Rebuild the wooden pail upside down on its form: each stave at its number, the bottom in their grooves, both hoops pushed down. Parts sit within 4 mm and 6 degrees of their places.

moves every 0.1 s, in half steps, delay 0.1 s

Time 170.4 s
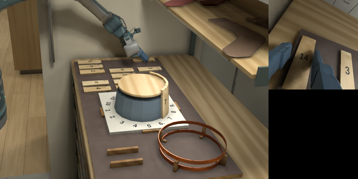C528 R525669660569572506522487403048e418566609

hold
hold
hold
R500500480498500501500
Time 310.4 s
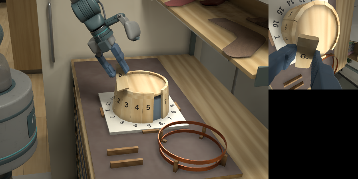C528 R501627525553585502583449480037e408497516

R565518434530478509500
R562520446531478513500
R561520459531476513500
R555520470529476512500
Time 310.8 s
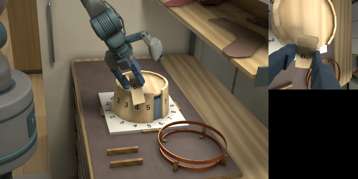C528 R514632512543586528590460484037e423502505

R552522478529476512500
R547522487530476514500
R544522492530474514500
R542520497530474514500
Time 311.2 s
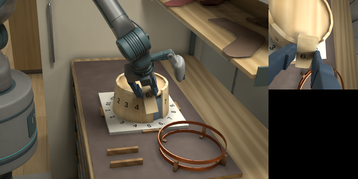C528 R525637507528581551596471493037e441514494

R541518500528474514500
R537518506527474517500
R534520509525474518500
R529520512525472518500
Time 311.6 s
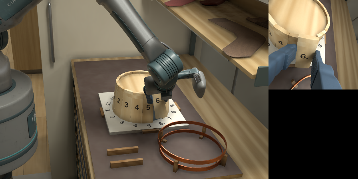C528 R533641507507572569598483507037e457531486

R527520513523472519500
R521518515521472519500
R516518517519472520500
R509518520519470520500
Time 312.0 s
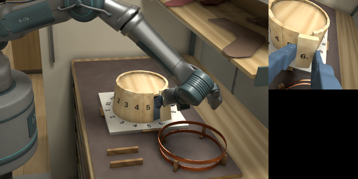C528 R539646509483560578597494525037e470554483

R501520519517470521500
R495516515514474518500
R492510512510482513500
R490502508505490507500
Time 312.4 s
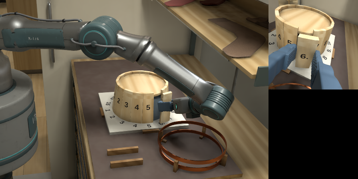C528 R539650512460548578590504544037e479581484

hold
hold
hold
hold
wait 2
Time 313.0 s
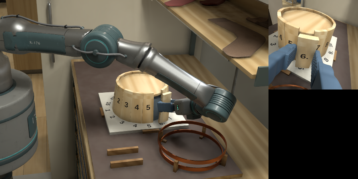C528 R539650512457546577588505546037e480587485

R494496507
R492496508
hold
hold
R484502513
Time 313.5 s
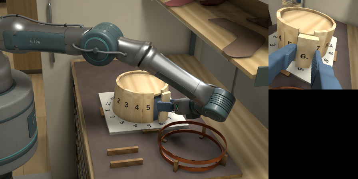C528 R538650513457546577589505546037e480586485

R471506525
R470506528
R482504519500498500500
R490504508
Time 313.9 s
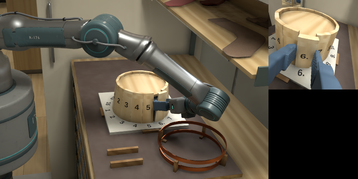C528 R535652517457546578589505546037e480579487

R495504504500500500510
R496500502500500500508
hold
hold
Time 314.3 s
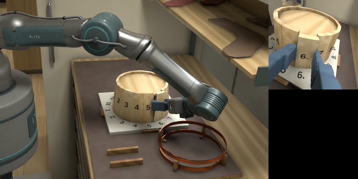C528 R534652518456546578588505547039e480579487

hold
R498496501
R503496501
hold
